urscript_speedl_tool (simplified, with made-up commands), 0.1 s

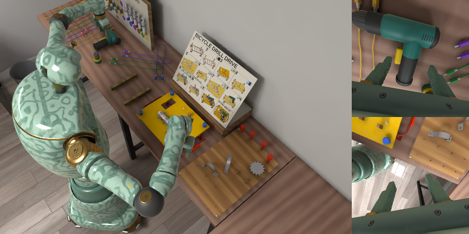R 11 1123 583, 0 100 1, 97 0 -25, 60. L -445 1260 1489, 0 100 0, 63 -1 -77, 72. Base. Camera 1349, 0 83 56, 100 0 0

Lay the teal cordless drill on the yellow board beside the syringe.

right: speedl(in_tool([0.000, 0.000, 0.000, 0.00, 0.00, 0.00]), a=5)
right: rq_move(116)
left: speedl(in_tool([0.013, -0.033, 0.137, 0.00, 0.00, 0.00]), a=5)
left: rq_move(87)
set_base([0.000, 0.000, 0.00])
